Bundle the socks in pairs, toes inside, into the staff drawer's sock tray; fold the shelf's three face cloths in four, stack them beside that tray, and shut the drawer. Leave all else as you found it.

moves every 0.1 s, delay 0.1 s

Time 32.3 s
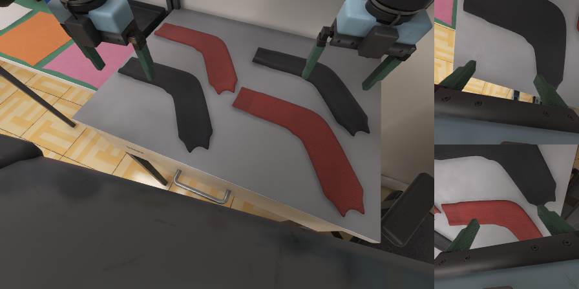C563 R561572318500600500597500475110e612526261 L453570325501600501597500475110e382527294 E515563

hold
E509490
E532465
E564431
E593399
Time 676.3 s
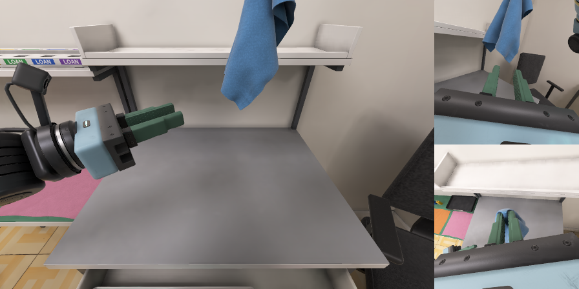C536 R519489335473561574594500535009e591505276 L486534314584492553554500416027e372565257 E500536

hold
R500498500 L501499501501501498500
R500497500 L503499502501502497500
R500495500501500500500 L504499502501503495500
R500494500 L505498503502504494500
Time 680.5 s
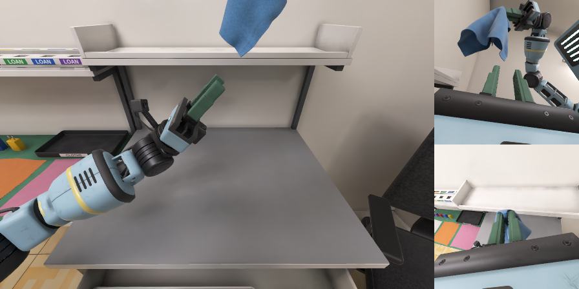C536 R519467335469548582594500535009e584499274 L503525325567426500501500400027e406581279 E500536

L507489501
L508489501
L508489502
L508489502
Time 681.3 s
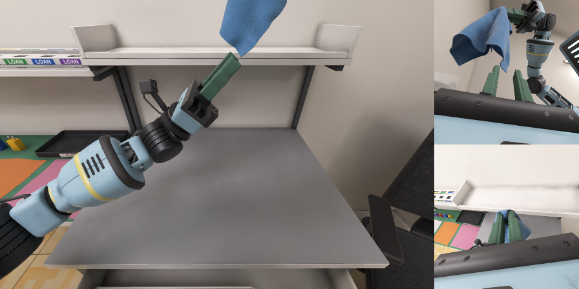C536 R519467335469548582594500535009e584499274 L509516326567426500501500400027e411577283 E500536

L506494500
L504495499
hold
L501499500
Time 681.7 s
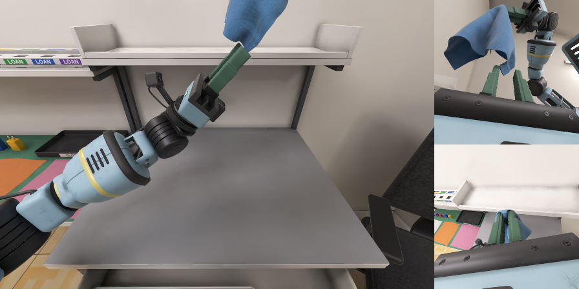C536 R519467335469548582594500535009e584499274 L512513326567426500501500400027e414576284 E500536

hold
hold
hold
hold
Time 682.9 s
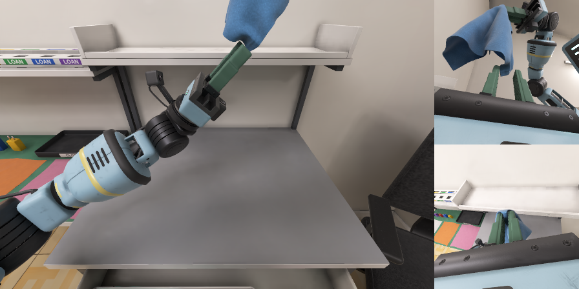C536 R519467335469548582594500535009e584499274 L512513326567426500501500400027e414576284 E500536

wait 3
L500500500500500500503
L498502500
L497504500
L496506499
L495507499500500500506
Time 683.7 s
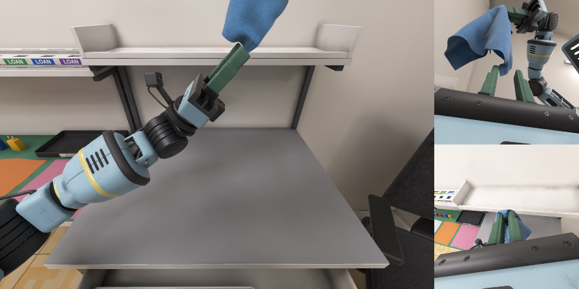C536 R519467335469548582594500535009e584499274 L512514326567426500501500400030e413576284 E500536

L495507500
L495506501500500500510
L497504502
L498502504
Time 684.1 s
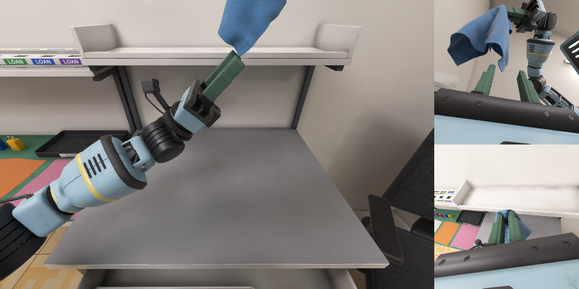C536 R519467335469548582594500535009e584499274 L509516326567426501501500400046e412578282 E500536

L501499503
L503497501
L505494500
L506492500
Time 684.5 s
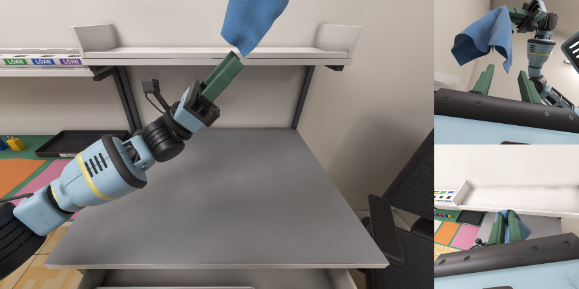C536 R519467335469548582594500535009e584499274 L510516327567426500501500400046e412577283 E500536

L506492500
L506493500
hold
hold
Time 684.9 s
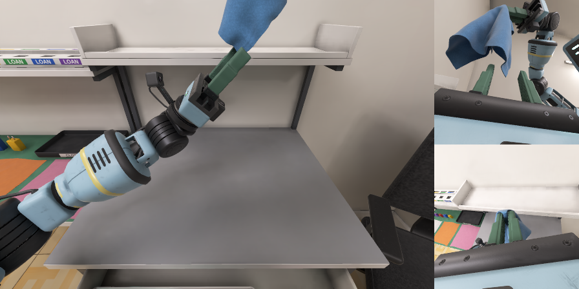C536 R519467335469548582594500535009e584499274 L512513327567426500501500400046e414576284 E500536

hold
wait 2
L501500500500500500495
L501500500500500500490
L502500500
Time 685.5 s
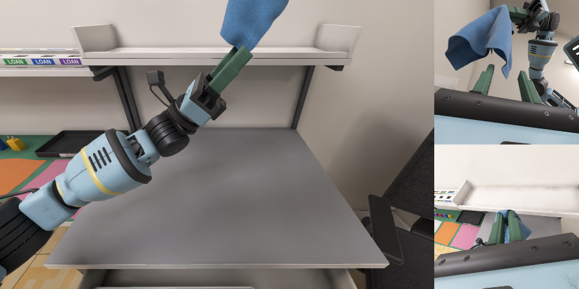C536 R519467335469548582594500535009e584499274 L512513327567426501501500400044e415576284 E500536

L502500500500500500488
hold
hold
L500500500500500500488
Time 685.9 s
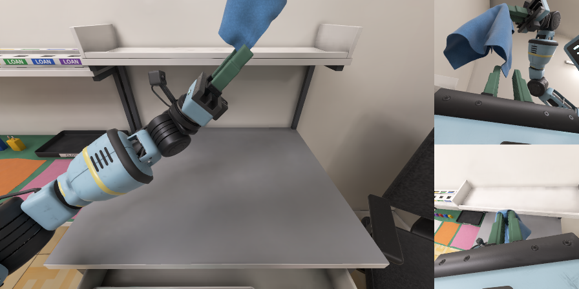C536 R519467335469548582594500535009e584499274 L513513327567426501501500400024e415576284 E500536

hold
hold
hold
L500500500500500499494
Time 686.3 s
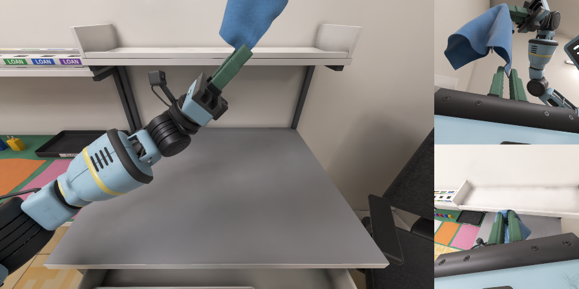C536 R519467335469548582594500535009e584499274 L513513327567426501501500400012e415576284 E500536

L500500500500500499494
L500500500500500500495
hold
hold
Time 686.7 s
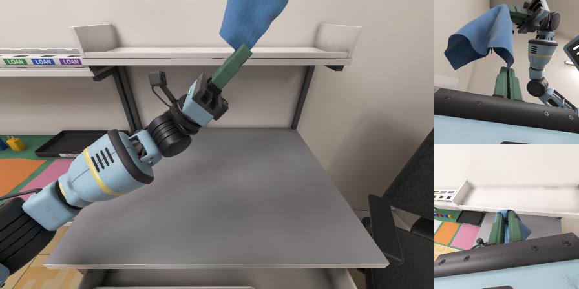C536 R519467335469548582594500535009e584499274 L513513327567425501501500400002e416576284 E500536

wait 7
R501500500 L501500500499499502500
R502500500501499501500 L501499499499497504500
R504500499 L500498499499494506500
R505501499500498500500 L501499499498492508500
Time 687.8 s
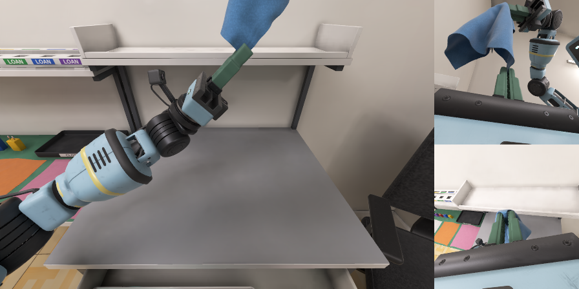C536 R519467335469547582593500536009e585499274 L513513327569427502503499400002e414576284 E500536

R505501499500498500500 L501499499498492509500
R506502500501498500500 L500498499498491510500
R507503500501498500500 L499497500498490510500
R507503499500498501500 L499497500498490510500
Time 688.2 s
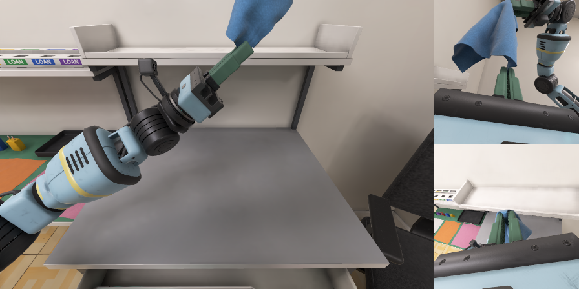C536 R522467335466546582593500538009e587501274 L514512327576437513515498401002e409575283 E500536

R507503499500498501500 L498497500497491510500
R507504499 L498497500497491510500
R508504499500498500500 L497497501498490510500
R508504499501498500500 L497496501498490510500
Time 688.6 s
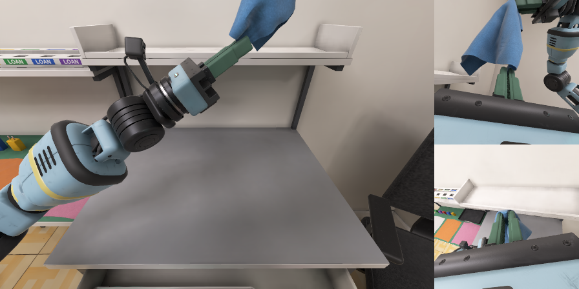C536 R525469335464546581591500540009e591504275 L513511327582449527530497405002e406574281 E500536

R508504500501498500500 L497496501498491511500
R508504499501497500500 L497496502498491511500
R509505499501496501500 L496496502498492511500
R510507499501496501500 L495495501497493512500e490475501
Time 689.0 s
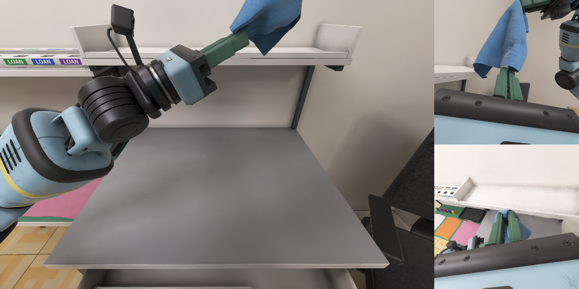C536 R528470334461545580590500544009e595507275 L512509328584463540543500410002e404570282 E500536

R512508499501496501500 L494495502497493513500e487469500
R512509498501495500500 L493494502498494513500
R512509498501495500500 L493494502498494512500
R511509499501496501500 L492493502498493512500
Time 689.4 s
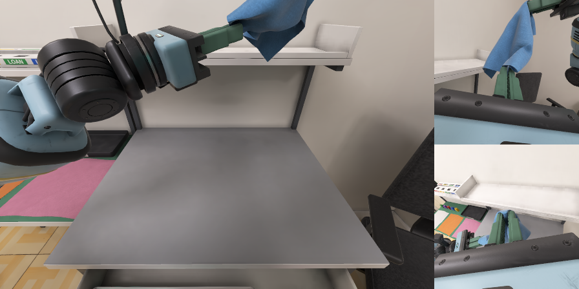C536 R533474334455543578587500550009e602512275 L509507328585480549551506414002e399557282 E500536

R510511499501496501500 L492494502498493513500
R508511498501495501500 L492494502498494513500
R505511498501495501500 L493494502498494512500
R502511498501496500500 L493494501499494512500
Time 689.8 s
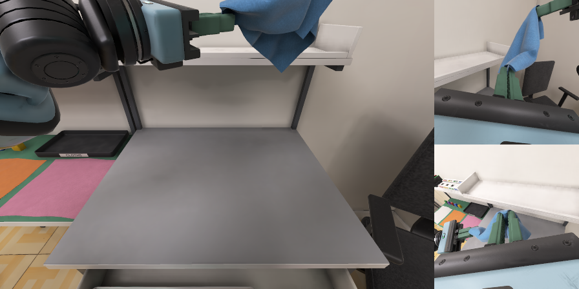C536 R537478333449541576583500555009e607518275 L506504329581497558558514419002e395544280 E500536

R501511499501497500500 L493494501502496513500
R500512499501497501500e510510497 L494494501504498513500
R500513499501497501500 L495494501505500513500
R499513499501497501500 L495493501506500513500
